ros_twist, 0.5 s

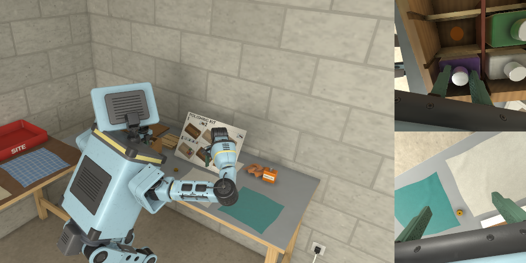R 411 -329 193, 0 0 -100, 1 100 0, 110. L 345 202 94, 0 0 -100, 100 5 0, 34. Base. Camera -644 -1161 1137, 64 60 -48, 70 -71 6

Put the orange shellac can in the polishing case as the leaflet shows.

right_twist: {linear: {x: 0.000, y: 0.000, z: 0.000}, angular: {x: 0.00, y: 0.00, z: 0.00}}
right_gripper: {position: 0.110}
left_twist: {linear: {x: 0.000, y: 0.000, z: 0.029}, angular: {x: 0.00, y: 0.00, z: 0.00}}
left_gripper: {position: 0.034}
cmd_vel: {linear: {x: 0.000, y: 0.000}, angular: {z: 0.000}}
